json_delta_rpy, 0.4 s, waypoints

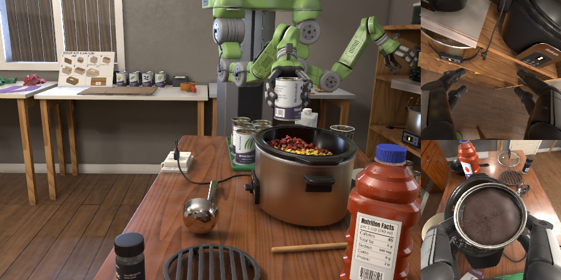R 745 -320 265, 67 -36 -65, -48 -88 0, 59, tips 19 -38 146, 18 37 146, -18 41 146, -18 -40 146. L 282 626 303, 38 60 -70, 92 -17 35, 91, tips 18 54 146, 18 -53 147, -18 -54 147, -18 54 146. Base. Camera 1660 -936 444, -89 37 -26, 38 92 1

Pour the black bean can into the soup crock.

{"right": {"position": {"x": -11.9, "y": -95.7, "z": 11.4}, "rotation": {"roll": -0.2, "pitch": -0.4, "yaw": -1.0}, "grip": 0.35, "thumb": {"thumb_x": -0.1, "thumb_y": 16.7, "thumb_z": -3.0}, "index": {"index_x": 0.0, "index_y": -25.8, "index_z": -6.0}, "middle": {"middle_x": 0.0, "middle_y": -26.0, "middle_z": -5.1}, "ring": {"ring_x": 0.0, "ring_y": 26.1, "ring_z": -5.1}}, "left": {"position": {"x": -0.3, "y": -0.1, "z": 0.1}}, "base": {"forward": -0.3, "left": -0.1, "turn_left": 0.0}}
